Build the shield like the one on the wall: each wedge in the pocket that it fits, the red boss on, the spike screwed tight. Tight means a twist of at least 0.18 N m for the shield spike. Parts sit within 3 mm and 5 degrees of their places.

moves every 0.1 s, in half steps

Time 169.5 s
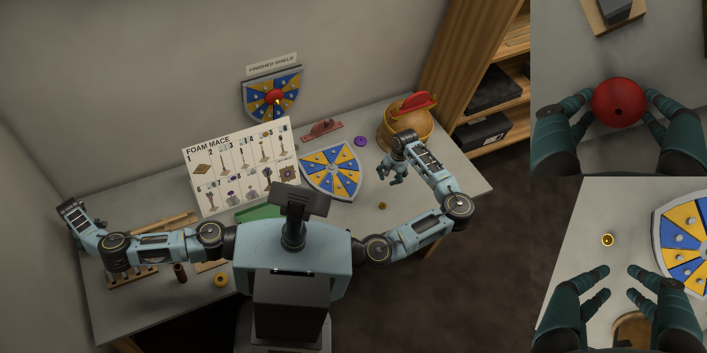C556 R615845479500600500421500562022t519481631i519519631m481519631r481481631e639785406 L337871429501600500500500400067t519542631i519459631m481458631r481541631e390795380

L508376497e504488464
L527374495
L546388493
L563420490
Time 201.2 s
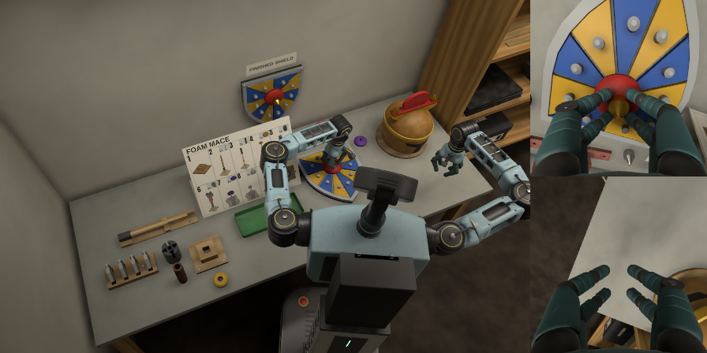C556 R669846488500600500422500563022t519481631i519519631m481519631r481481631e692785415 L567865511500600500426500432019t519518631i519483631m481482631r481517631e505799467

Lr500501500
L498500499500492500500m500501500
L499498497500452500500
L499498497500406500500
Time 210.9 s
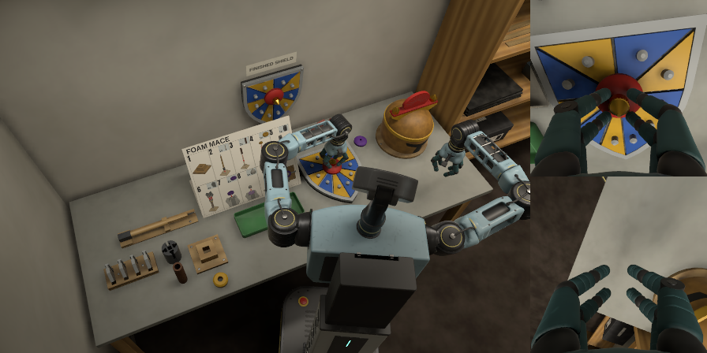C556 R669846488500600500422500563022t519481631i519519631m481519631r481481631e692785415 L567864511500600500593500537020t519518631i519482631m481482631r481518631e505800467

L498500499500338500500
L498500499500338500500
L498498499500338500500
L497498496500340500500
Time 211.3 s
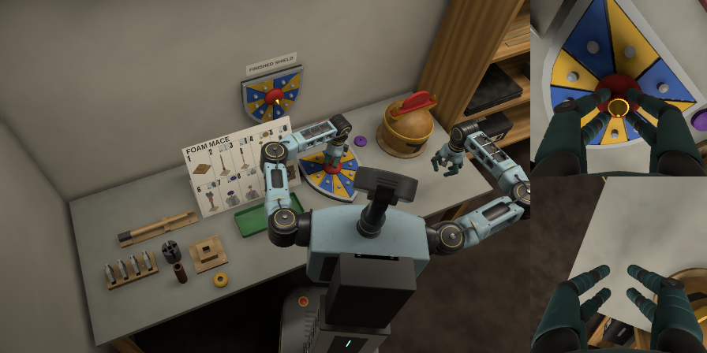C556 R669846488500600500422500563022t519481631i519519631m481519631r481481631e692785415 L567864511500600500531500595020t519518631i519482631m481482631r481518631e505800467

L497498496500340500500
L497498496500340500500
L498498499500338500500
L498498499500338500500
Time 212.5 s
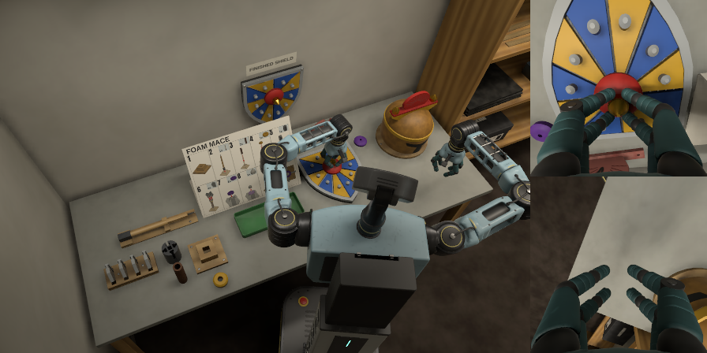C556 R669846488500600500422500563022t519481631i519519631m481519631r481481631e692785415 L567864511500600501404500472005t519510631i519489631m481487631r481512631e505802466

Lt500495500i500505500m500504500r500496500
Lt500495500i500505500m500504500r500496500
Li500505500m500504500r500496500
L499500497500508500500m500504500r500495500
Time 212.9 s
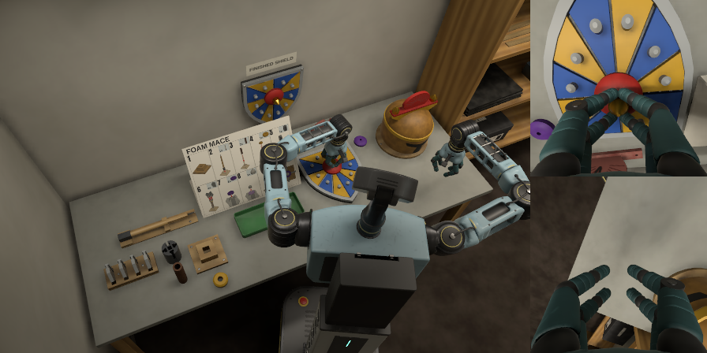C556 R669846488500600500422500563022t519481631i519519631m481519631r481481631e692785415 L567864511500600501404500471000t519506632i519492632m481491631r481509631e505802466

L499500497500544500500i500503499m500501500r500499500
L499500497500586500500t500494497i500508496m500506497r500494497
L498500499500618500500t500494498i500508497m500505498r500495498
L496500498500634500500r500495498
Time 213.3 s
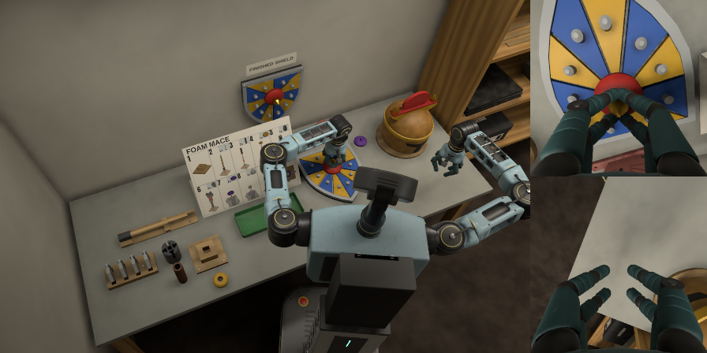C556 R669846488500600500422500563022t519481631i519519631m481519631r481481631e692785415 L567864511500600500400500506000t519503631i519495631m481494630r481507631e505802466

L496500498500640500500
L496500498500644500500i500506497m500505498r500494498
L498500499500644500500
L498500499500644500500m500504498r500495498
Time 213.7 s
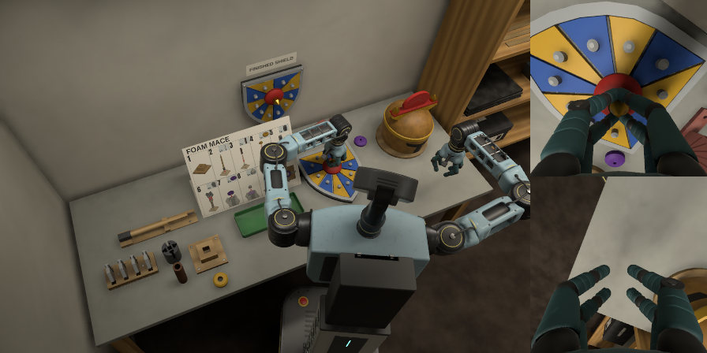C556 R669846488500600500422500563022t519481631i519519631m481519631r481481631e692785415 L567864511500600500432500573000t519502631i519495631m481494631r481507631e505801467

L498500499500644500500
L499500497500644500500
L499500497502644501500
L499500497500644500500
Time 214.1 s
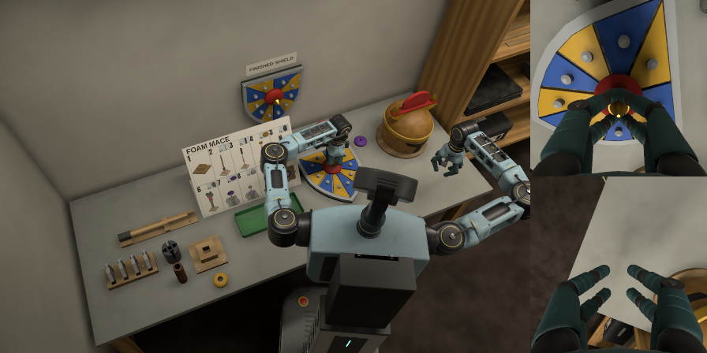C556 R669846488500600500422500563022t519481631i519519631m481519631r481481631e692785415 L567865511500600499503501600000t519502631i519495631m481494630r481507631e505801467

L499500497501644498500
L499500497501644498500
L498500499501644498500r500494498
L498500499500644500500m500505499e506490501
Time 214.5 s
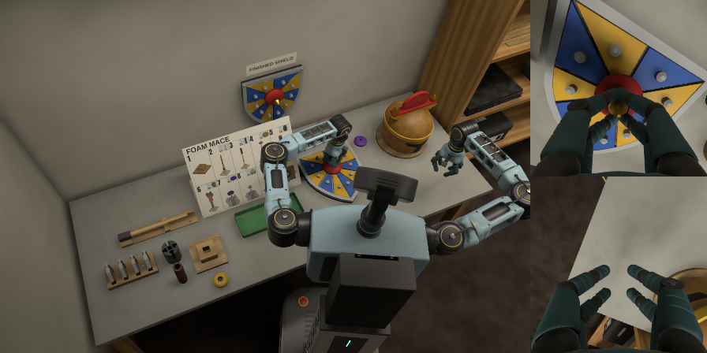C556 R669846488500600500422500563022t519481631i519519631m481519631r481481631e692785415 L567865511500600500565500576000t519502631i519495631m481494630r481507631e505801467

L498500499500644500500t499497499
L499500497500644500500t499499499
L497500496500644500500i500506498m500503498r500495498
L497500496501644498500t500498499i500507498m500505498r500494498
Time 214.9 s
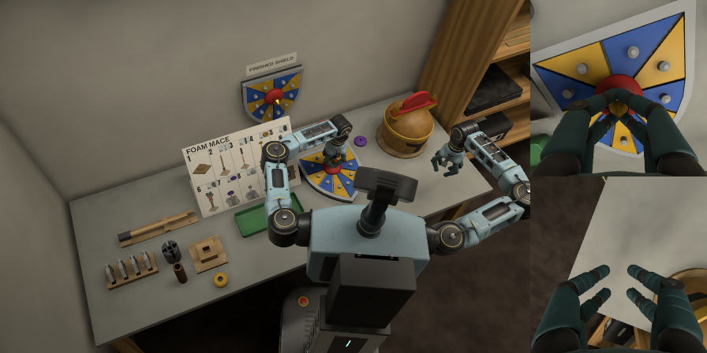C556 R669846488500600500422500563022t519481631i519519631m481519631r481481631e692785415 L567865511500600499600500499000t519502630i519495631m481494631r481507631e506799467

L496500498501644498500t500498499i500506498m500504498
L496500498501644498500
L498500499500642500500
L498500499500642500500
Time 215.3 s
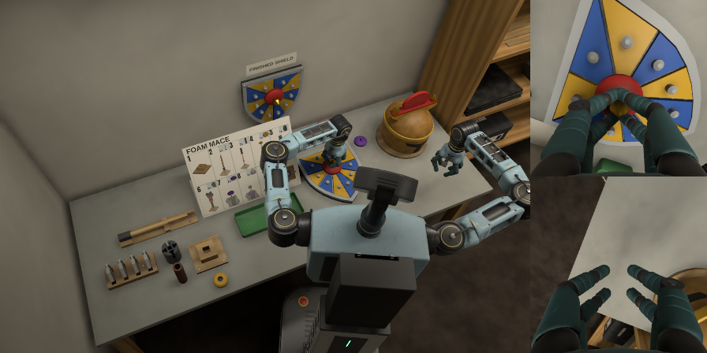C556 R669846488500600500422500563022t519481631i519519631m481519631r481481631e692785415 L567865511500600500577500436000t519502630i519495631m481494631r481507632e505799467

L498500499500644500500t499498499
L496500498500644500500
L496500498500644500500
L496500498500644500500
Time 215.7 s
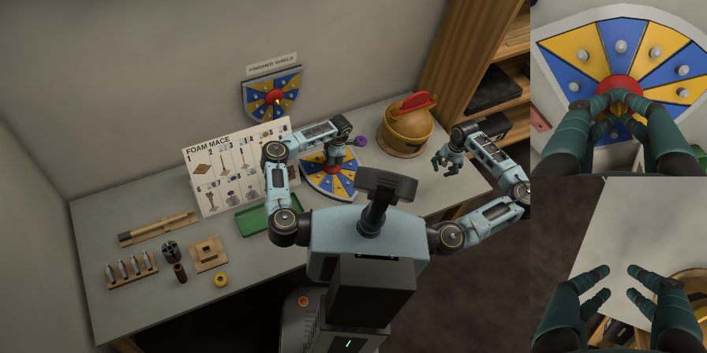C556 R669846488500600500422500563022t519481631i519519631m481519631r481481631e692785415 L567865511499600500500500400000t519502630i519496631m481494631r481507632e505799467

L496500498501644498500
L496500498501636498500
L496500498500600500500
L496500498500558500500
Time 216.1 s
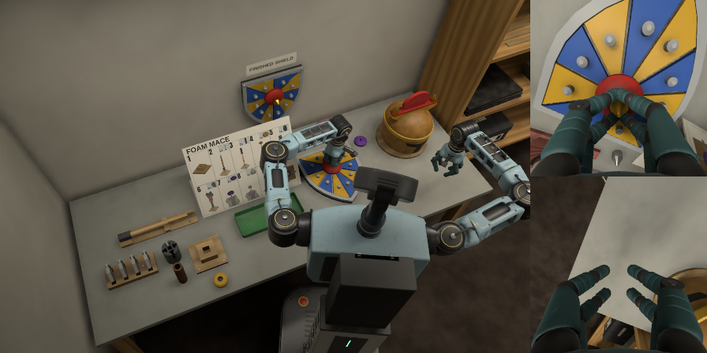C556 R669846488500600500422500563022t519481631i519519631m481519631r481481631e692785415 L567865511500600500434500425000t519502630i519495631m481494631r481507631e505799467

hold
L498500499
hold
hold
Lt499499499
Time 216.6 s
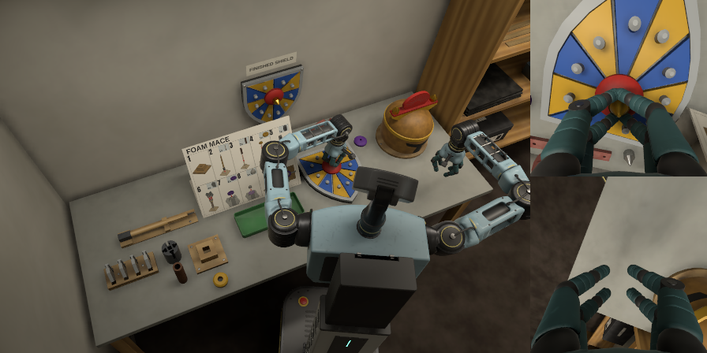C556 R669846488500600500422500563022t519481631i519519631m481519631r481481631e692785415 L567865511500600500426500432000t519502630i519496631m481494631r481507631e505799467

Lt500503500i500501498m500500499r500498498
Lt500510501i500493500m500493500r500505499
Lt500514501i500487500m500489501r500510500
Lt499513500i500487500m500489500r500511500
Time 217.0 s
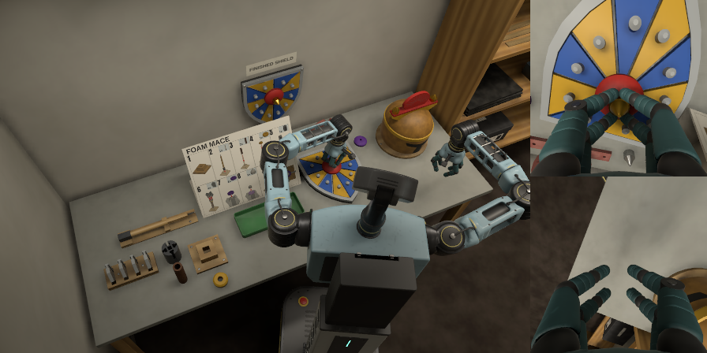C556 R669846488500600500422500563022t519481631i519519631m481519631r481481631e692785415 L567865511500600500426500432004t519511631i519490631m481489631r481511631e505799467

Lt499510500i500490500m500492500
Lt500504500i500496500m500497500r500503500
Lt500500501
L497498496500494500500t500506500i500493500m500493500r500507500
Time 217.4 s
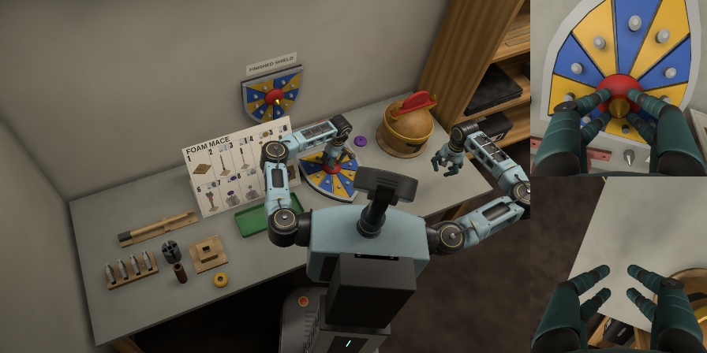C556 R669846488500600500422500563022t519481631i519519631m481519631r481481631e692785415 L567865511500600500426500432021t519519631i519482631m481482631r481518631e505799467

L497498496500456500500t500508500i500491500m500491500r500509500
L496498498500410500500
L496498498500374500500m500495500
L498500499500356500500
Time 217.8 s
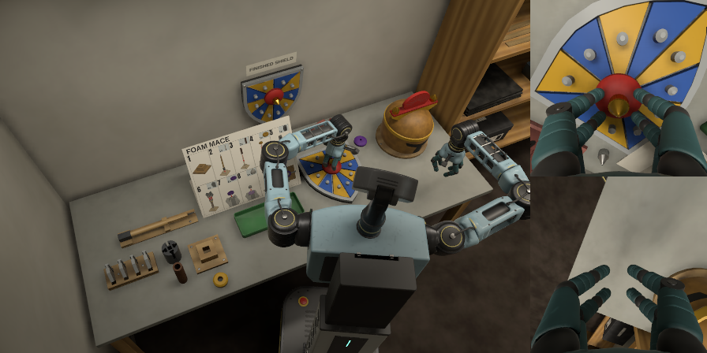C556 R669846488500600500422500563022t519481631i519519631m481519631r481481631e692785415 L567865511500600500455500411037t519527631i519474631m481474631r481526631e505799467

L498500499500350500500
L499500497500348500500
L497498496500348500500
L497498496500350500500
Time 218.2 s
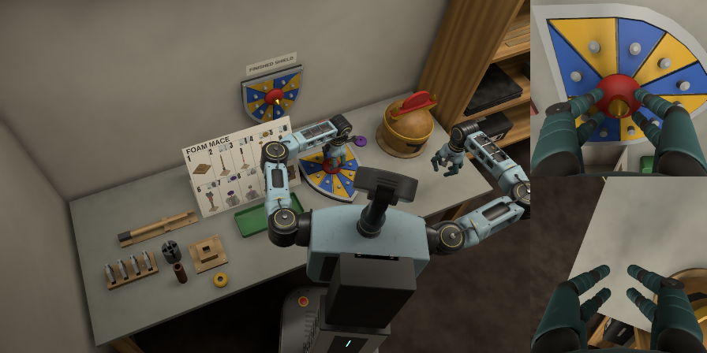C556 R669846488500600500422500563022t519481631i519519631m481519631r481481631e692785415 L567865511500600499544500410038t519527631i519473631m481473631r481527631e505800467

L496498498502350501500
L498498499502348501500
L498498499502348501500
L499498497500348500500e503498499
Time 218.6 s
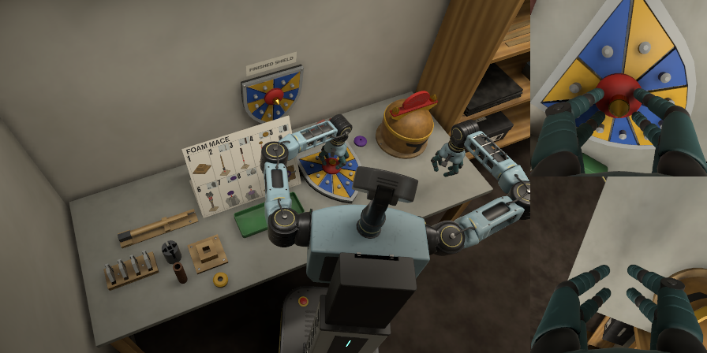C556 R669846488500600500422500563022t519481631i519519631m481519631r481481631e692785415 L567865511499600500596500470038t519527631i519473631m481473631r481527631e505800467

L499498497500348500500
L499498497500348500500
L500500496500348500500
L503498495500348500500
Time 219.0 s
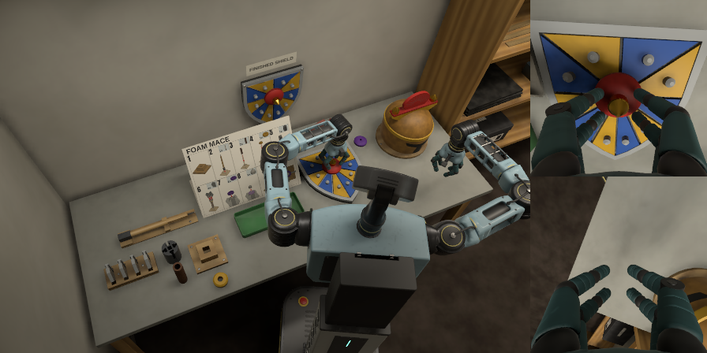C556 R669846488500600500422500563022t519481631i519519631m481519631r481481631e692784415 L567865511500600499591500541038t519527631i519473631m481473631r481527631e505800467

L507498495500348500500
L513498495500348500500
L518498500500348500500
L520498505500354500500
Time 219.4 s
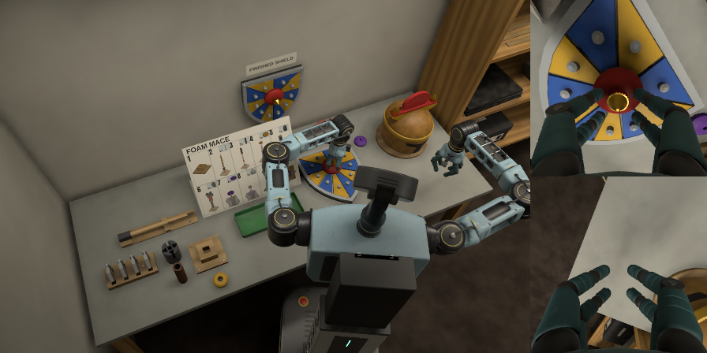C556 R669846488500600500422500563022t519481631i519519631m481519631r481481631e692784415 L569865510500600499532500595038t519527631i519473631m481473631r481527631e506800467

L515498510500378500500
L511500510500408500500t500495500i500505500m500505500r500495500
L504500506500444500500
Lt500495500i500505500m500505500r500495500
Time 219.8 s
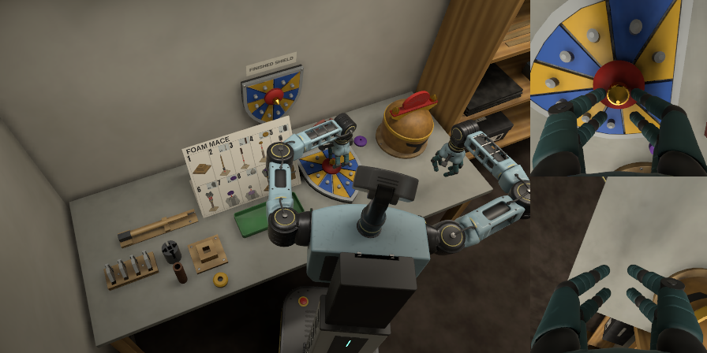C556 R669846488500600500422500563022t519481631i519519631m481519631r481481631e692784415 L571865512500600499473501596030t519523631i519477631m481477631r481523631e510801467

Lt500495500i500505500m500505500r500495500
Lt500495500i500505500m500505500r500495500
Lt500495500i500505500m500505500r500495500
Lt500499500i500499500m500505500r500495500
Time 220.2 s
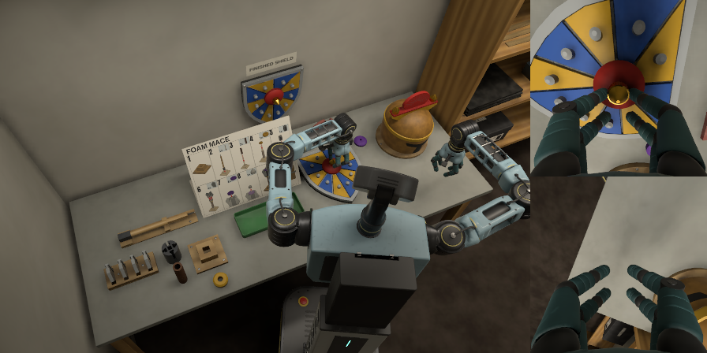C556 R669846488500600500422500563022t519481631i519519631m481519631r481481631e692784415 L571865512500600499471501596024t519519632i519480632m481482631r481518631e510801467

Lm500505500r500495500
Lt500500499i500500499m500505500r500495500
Lm500505500r500495500
Li500501500m500505500r500495500
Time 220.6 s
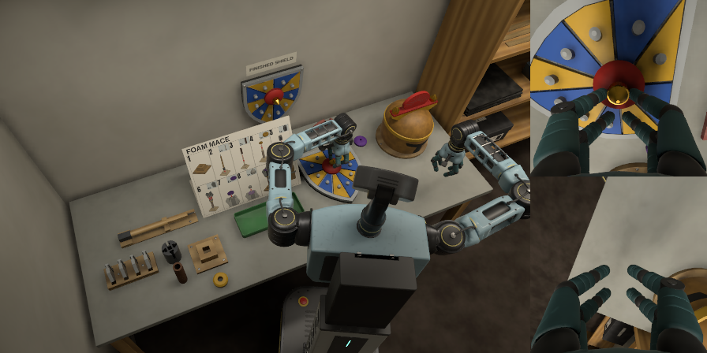C556 R669846488500600500422500563022t519481631i519519631m481519631r481481631e692784415 L571865512500600499471501596025t519520631i519479631m481488631r481512631e510801467

Lm500505500r500495500
Lm500505500r500495500
Lm500505500r500495500
Lm500505500r500495500
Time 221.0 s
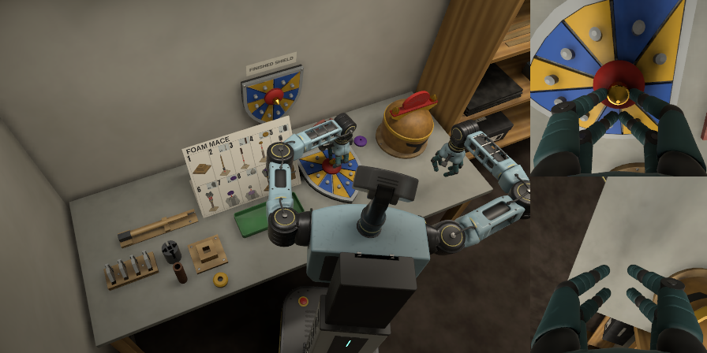C556 R669846488500600500422500563022t519481631i519519631m481519631r481481631e692784415 L571865512500600499471501596025t519520631i519479631m481492631r481507631e510801467

Lt500490497i500516495m500513493r500487493
Lt500481492i500530486m500526483r500474483
Lt500474487i500539477m500534472r500466472
hold
Li500538477m500534474r500466474
hold
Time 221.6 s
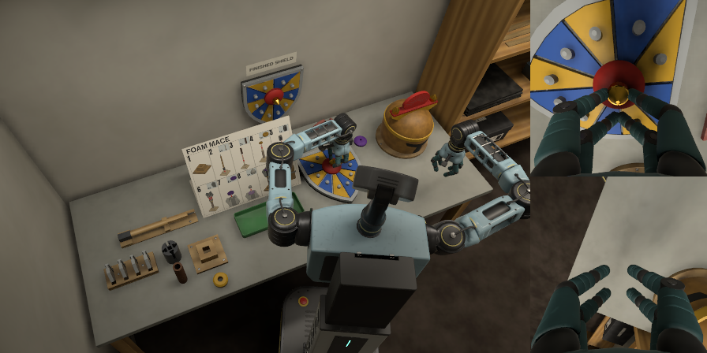C556 R669846488500600500422500563022t519481631i519519631m481519631r481481631e692784415 L571865512500600499471501596020t519517630i519481631m481495630r481505630e510801467

L499496497502500501500
hold
hold
hold
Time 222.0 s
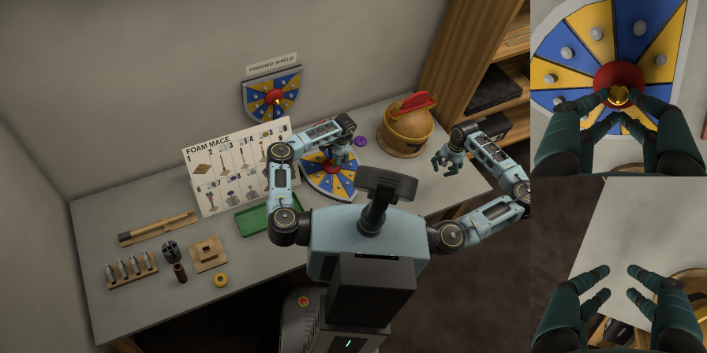C556 R669846488500600500422500563022t519481631i519519631m481519631r481481631e692784415 L572865512500600500471500596020t519517630i519482631m481495630r481505630e510801467

hold
hold
L497500496500508500500
L498502495500524500500
L497504492500540500500
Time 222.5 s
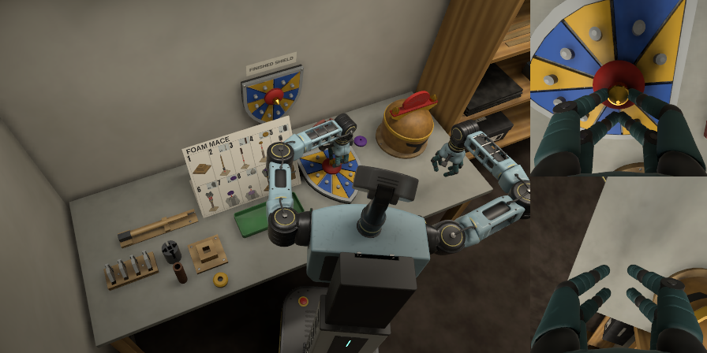C556 R669846488500600500422500563022t519481631i519519631m481519631r481481631e692784415 L572865512500600500477500597020t519517630i519481631m481495630r481505630e510801467

L498506490500550500500
L498508490500554500500
L498500499500500500500
L497498501
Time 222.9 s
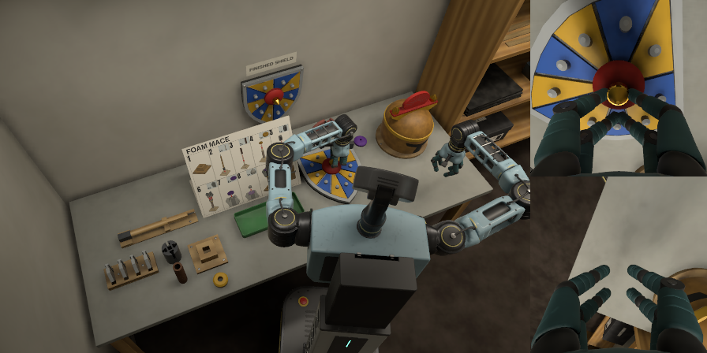C556 R669846488500600500422500563022t519481631i519519631m481519631r481481631e692784415 L572865511500600500494500600019t519517630i519482631m481495630r481505630e510801467

hold
hold
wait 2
L498502499
L498504499
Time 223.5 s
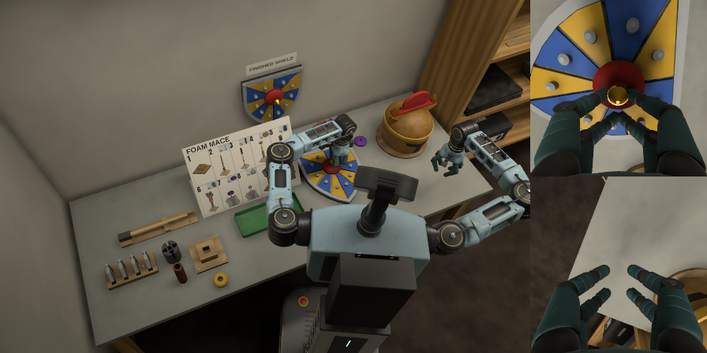C556 R669846488500600500422500563022t519481631i519519631m481519631r481481631e692784415 L572865512500600499487501599019t518517630i519482631m481495630r481505630e510801467

L498508499
L499510497500504500500
L499508497500506500500
L499506497501510498500
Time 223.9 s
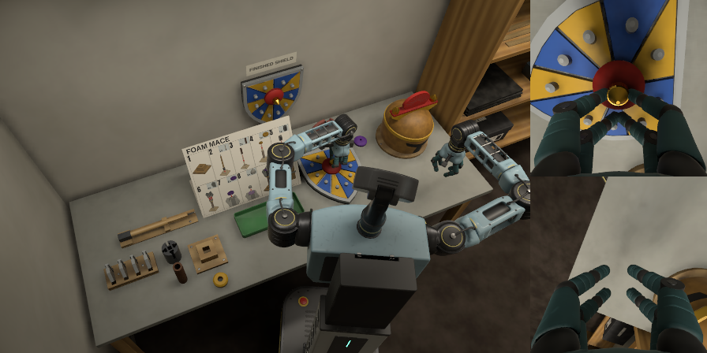C556 R669846488500600500422500563022t519481631i519519631m481519631r481481631e692784415 L572865512500600499488501599019t518517630i519482631m481495630r481505630e510801467

L497506496501512498500
L497508496501512498500
L497508496501510498500
L497508496500508500500
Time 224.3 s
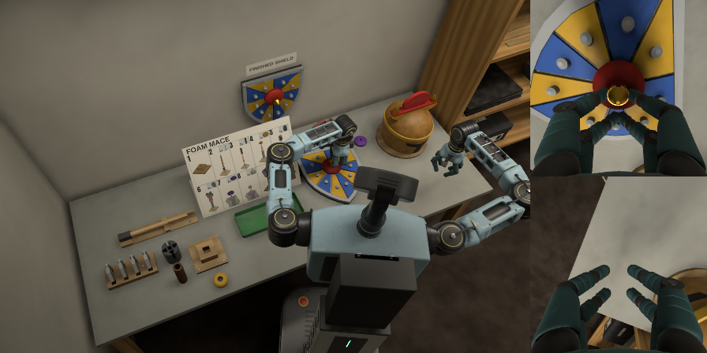C556 R669846488500600500422500563022t519481631i519519631m481519631r481481631e691784416 L572865511500600500494500600019t519517630i519482630m481495630r481505630e510801467

hold
hold
hold
hold
L497506496501510498500
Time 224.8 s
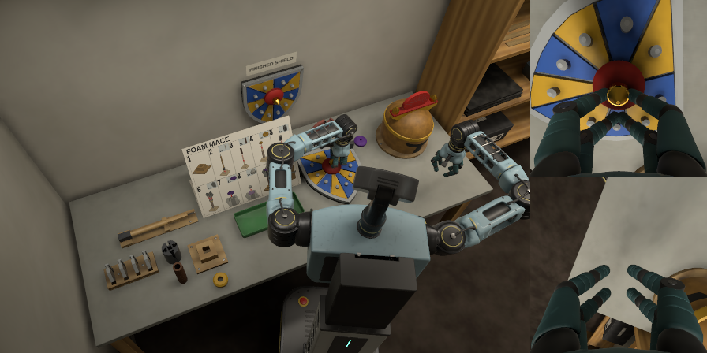C556 R669846488500600500422500563022t519481631i519519631m481519631r481481631e691784416 L572865511499600500496500600019t519517630i519482630m481495630r481505630e510801467

L498506495501526498500
L497506492501542498500
L498506490501550498500
L496504489501554498500
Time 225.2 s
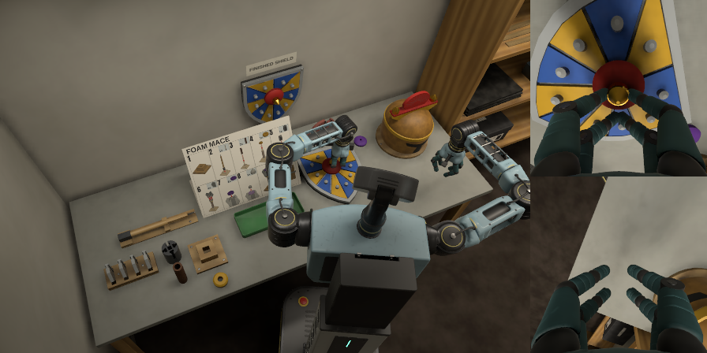C556 R669846488500600500422500563022t519481631i519519631m481519631r481481631e691784416 L572865510499600500513500599019t519517630i519482630m481495630r481505630e509801467

L496504489499556497500
L495506488498556499500
L495506488498556499500
L494506490500556500500
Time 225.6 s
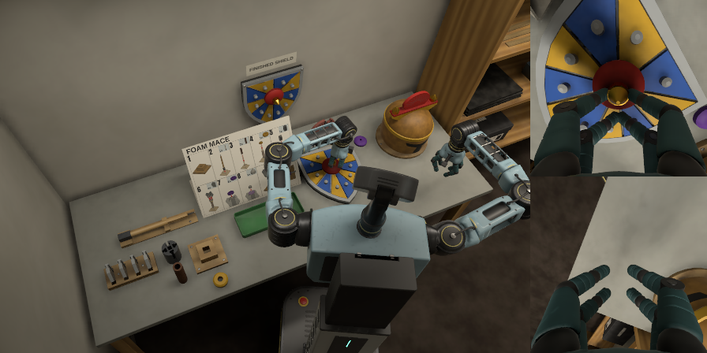C556 R669846488500600500422500563022t519481631i519519631m481519631r481481631e691784416 L571865509500600500538501593019t519517630i519482630m481495630r481505630e508801467

L494504490501556498500
L494504490501556498500
L491506491501556498500
L491506491498556499500
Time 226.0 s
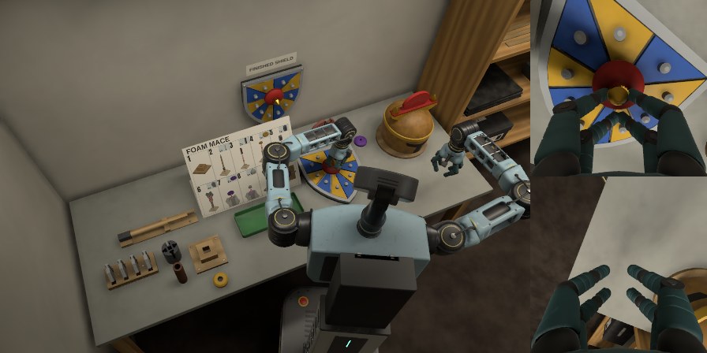C556 R669846488500600500422500563022t519481631i519519631m481519631r481481631e691784416 L571865508500600500564500577019t519517630i519482630m481495630r481505630e507801467

L491506491498556499500
L490504493498554499500
L490506493500554500500
L490506493500554500500
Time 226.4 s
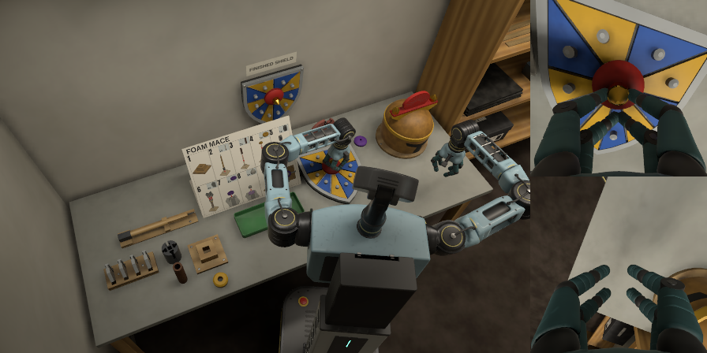C556 R669846488500600500422500563022t519481631i519519631m481519631r481481631e691784416 L570865507499600500585501552019t519517630i519482630m481495630r481505630e505800467

L490506493500556500500
L489504495498556499500
L489506495498556499500
L488506497498556499500
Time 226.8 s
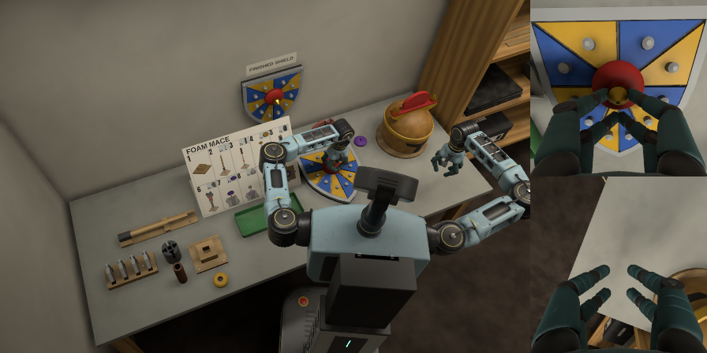C556 R669846488500600500422500563022t519481631i519519631m481519631r481481631e691784416 L568865506499600500597501525019t519517630i519482631m481495630r481505630e504800466

L488506497498556499500
L488504497498556499500
L487504498498556499500
L487506498498556499500
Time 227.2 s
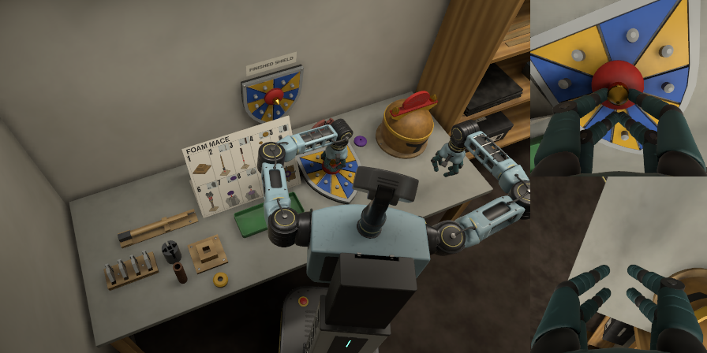C556 R669846488500600500422500563022t519481631i519519631m481519631r481481631e691784416 L567865506499600500600501496019t519517630i519482630m481495630r481505630e502800466

L489506499500556500500
L488504501500556500500
L488504501500554500500
L488506501498554499500
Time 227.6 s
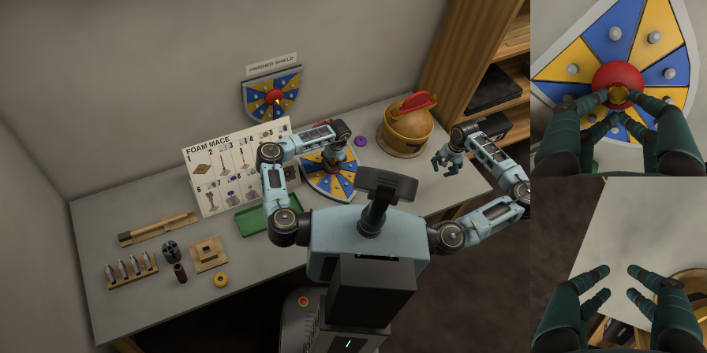C556 R669846488500600500422500563022t519481631i519519631m481519631r481481631e691784416 L566865506499600501594501467019t519517630i519482630m481495630r481505630e501800466

L490506502498556499500
L489504504498556499500
L489504504498556499500t500476489i500538476
L489506504500556500500
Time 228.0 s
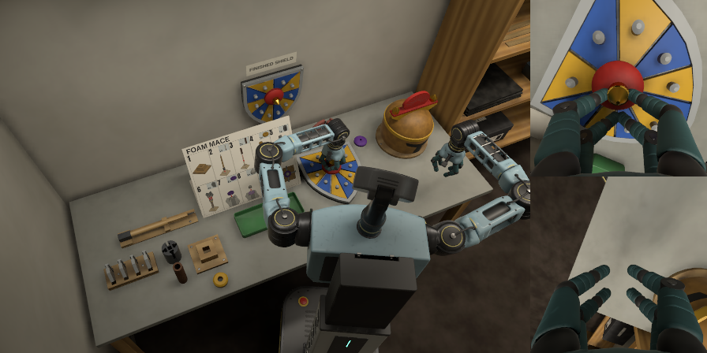C556 R669846488500600500422500563022t519481631i519519631m481519631r481481631e691784416 L564865507500600500583500444019t519517630i519482630m481495630r481505630e500800466

L491506505500556500500
L491506505500556500500
L493504505497556501500
L493504505497556501500
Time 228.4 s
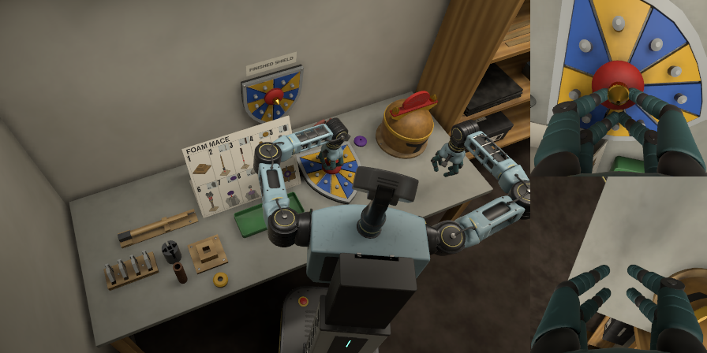C556 R669846488500600500422500563022t519481631i519519631m481519631r481481631e691784416 L563865508500600501563501422020t520517630i519482630m481495630r481505630e499799466

L499500497500488500500
hold
Lt499479489i500531480m500534473r500466473
Lt499486493i500519489m500534474r500466474
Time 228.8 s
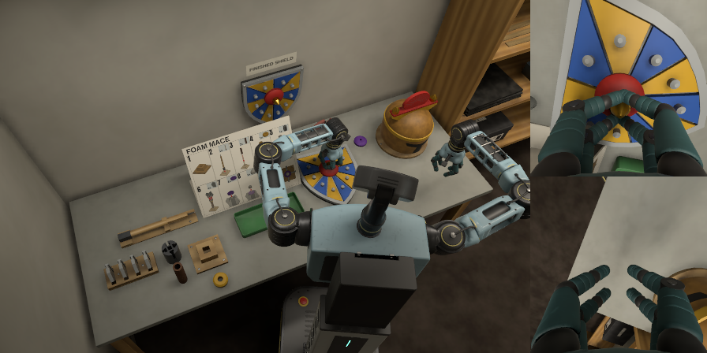C556 R669846489500600500422500563022t519481631i519519631m481519631r481481631e692784415 L563865508500600500562500421000t519506626i519500622m481497629r481503629e499800466

hold
Lt500485492
Lt500509504i500490508m500499501r500501501
L499504497
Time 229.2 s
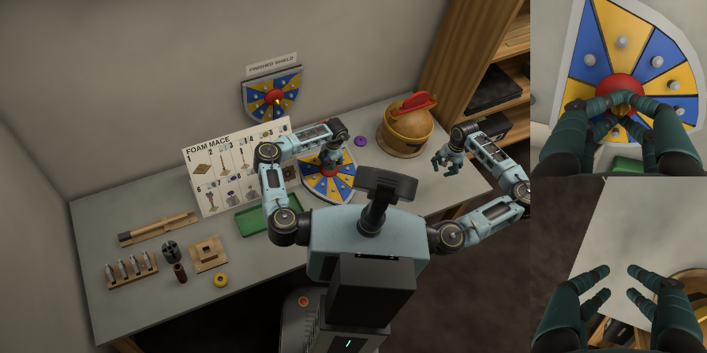C556 R669846488500600500422500563022t519481631i519519631m481519631r481481631e692784415 L563865508500600501564500423000t519507627i519501624m481496630r481503630e499799466

L499506497i500492507
L498506499500502500500i500497504
L500506500500506500500i500501502r500501501
L500506500500510500500t500496499i500504498m500505498r500495498
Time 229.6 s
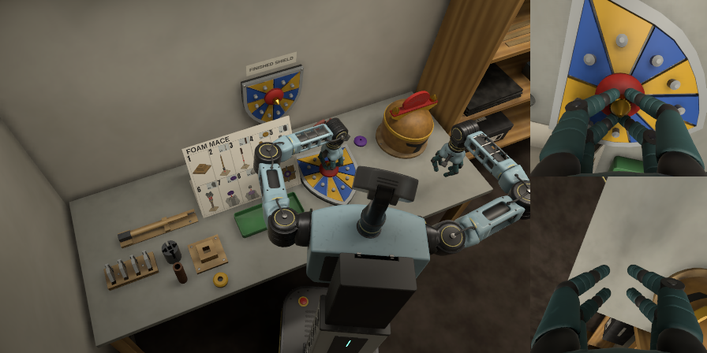C556 R669846488500600500422500563022t519481631i519519631m481519631r481481631e692784415 L563865508500600501563501423005t519515631i519494631m481495631r481504630e500800466

L498500499500498500500t500486494i500518489m500520488r500480488
Lt500477488i500530478m500533476r500468476
Lt500478487i500532475m500537471r500464471
Lt499484490i500526479m500535472r500465472
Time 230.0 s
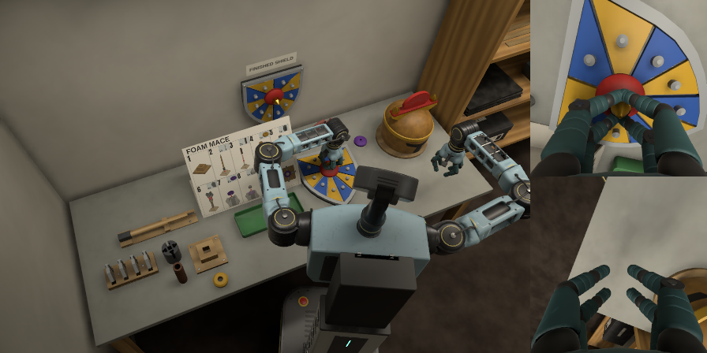C556 R669846488500600500422500563022t519481631i519519631m481519631r481481631e692784415 L563866508500600500564501423000t520507627i519501627m481496630r481503630e500800466

Lm500534472r500466472
Lt499487492i500522482m500531476r500470476
Lt499500499i500504495m500511491r500489491
Lt499515503i500481503m500486500r500515500
